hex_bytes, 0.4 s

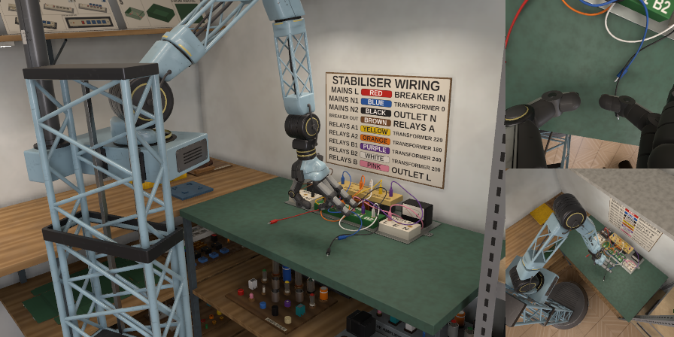R 173 567 1401, 13 99 3, 83 -9 -55, 25, tips 0 -25 158, 30 122 159, 0 23 160, -30 124 158. Camera 1505, -1 29 96, 100 5 0

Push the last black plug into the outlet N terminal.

4CEAC891875F44149CD5D800800800800800800800800800800800800
